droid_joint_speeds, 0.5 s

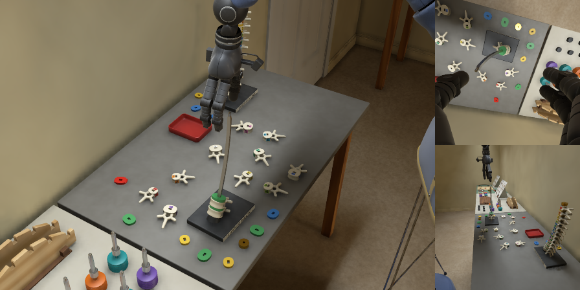R joints 132 21 -115 108 -69 31 102, 701 -18 409, 5 1 -100, 28 96 3, 112, tips 0 -71 177, 15 64 178, -15 64 178. Torso joints 617. Base. Camera 597 1093 1183, 8 -78 -62, -99 -11 0

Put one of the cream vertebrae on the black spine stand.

[-0.10, 0.32, -0.17, 0.21, 0.00, -0.36, 0.40, 0.50, 0.000, 0.026, 0.000, 0.000, -0.033, -0.016, 0.000, -0.033, -0.016, -0.001, 0.000, 0.000, 0.000]
